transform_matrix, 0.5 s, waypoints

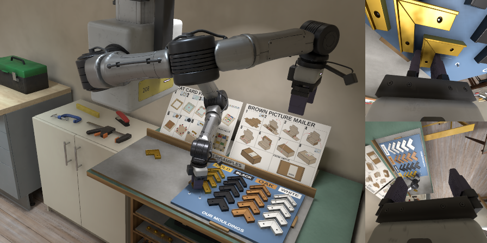R 584 -35 589, 0 0 -100, 0 -100 0, 94. L 202 166 39, 0 0 -100, 71 -70 0, 25. Base. Camera 732 -906 902, -46 78 -43, 84 53 7
right matrix: 1.000 0.000 0.000 0.584 0.000 -1.000 0.000 -0.035 0.000 0.000 -1.000 0.589; gripper: 0.094
left matrix: 0.704 0.710 -0.004 0.202 0.710 -0.704 0.003 0.166 -0.001 -0.005 -1.000 0.039; gripper: 0.025
base: 0.000 0.000 0.000

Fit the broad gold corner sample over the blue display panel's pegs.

left matrix: 0.704 0.710 -0.004 0.202 0.710 -0.704 0.003 0.166 -0.001 -0.005 -1.000 0.038; gripper: 0.040
